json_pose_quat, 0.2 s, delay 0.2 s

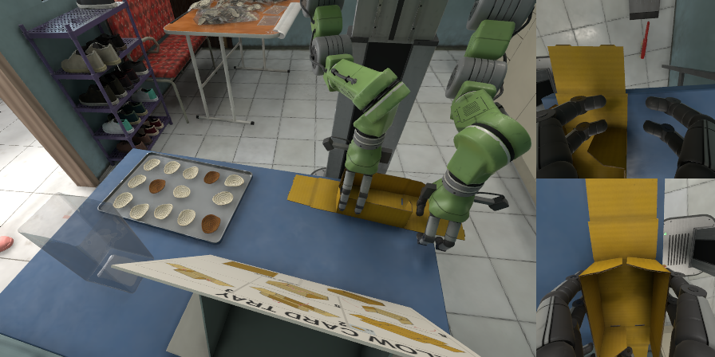R 433 -58 47, 0 0 -100, -100 7 0, 104, tips 18 -61 149, 18 59 150, -18 59 150, -18 -59 150. L 495 113 18, 0 0 -100, 100 -8 0, 48, tips 18 32 130, 18 -32 131, -18 -32 131, -18 32 131. Base. Camera 901 -127 555, -65 -21 -73, -26 96 -5
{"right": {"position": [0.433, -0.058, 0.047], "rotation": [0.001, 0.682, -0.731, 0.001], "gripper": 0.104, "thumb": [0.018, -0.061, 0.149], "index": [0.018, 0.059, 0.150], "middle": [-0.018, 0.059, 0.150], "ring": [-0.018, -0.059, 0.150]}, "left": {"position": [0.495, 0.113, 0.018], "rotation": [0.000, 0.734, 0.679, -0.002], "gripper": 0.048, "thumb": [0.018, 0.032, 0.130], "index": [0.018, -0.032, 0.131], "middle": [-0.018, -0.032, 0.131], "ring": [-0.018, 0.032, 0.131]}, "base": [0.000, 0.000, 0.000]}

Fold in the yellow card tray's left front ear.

{"right": {"position": [0.433, -0.057, 0.047], "rotation": [0.000, 0.681, -0.732, 0.002], "gripper": 0.089, "thumb": [0.018, -0.059, 0.151], "index": [0.018, 0.052, 0.152], "middle": [-0.018, 0.051, 0.152], "ring": [-0.018, -0.051, 0.152]}, "left": {"position": [0.423, 0.158, 0.019], "rotation": [-0.001, 0.733, 0.681, -0.002], "middle": [-0.018, -0.033, 0.131]}}
